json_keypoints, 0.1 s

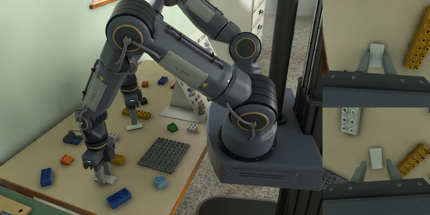R 473 -85 46, 0 0 -100, 42 -91 0, 48. L 488 211 14, 0 0 -100, -15 -99 0, 31. Base. Camera 141 846 639, 20 -85 -49, -98 -18 -7
{"right": {"points": [472.8, -85.3, 166.5, 458.7, -54.3, 46.4, 487.6, -116.1, 46.5]}, "left": {"points": [487.5, 210.8, 134.2, 483.7, 185.8, 14.2, 491.5, 236.3, 14.3]}, "base": [0.0, 0.0, 0.000]}

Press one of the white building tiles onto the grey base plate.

{"right": {"points": [472.9, -85.2, 166.4, 458.7, -54.2, 46.4, 487.7, -116.1, 46.5]}, "left": {"points": [487.5, 210.9, 134.5, 486.2, 201.1, 14.5, 489.3, 221.1, 14.5]}, "base": [0.1, 0.1, 0.000]}
